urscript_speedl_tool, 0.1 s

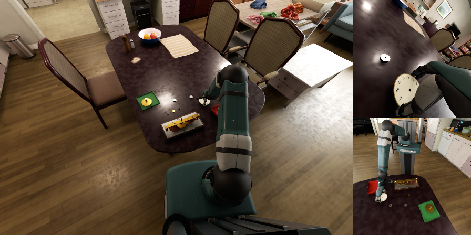R 221 834 697, 0 100 2, 12 -2 99, 82, tips 15 0 125, 24 96 125, 6 97 125. Base. Camera 863, 0 84 54, 100 0 0

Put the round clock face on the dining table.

speedl(in_tool([0.000, 0.000, 0.000, 0.00, 0.00, 0.00]), a=5)
rq_move(78)
set_thumb([0.000, 0.000, 0.000])
set_index([0.000, 0.000, 0.000])
set_middle([0.000, 0.000, 0.000])
set_base([0.000, 0.000, 0.00])
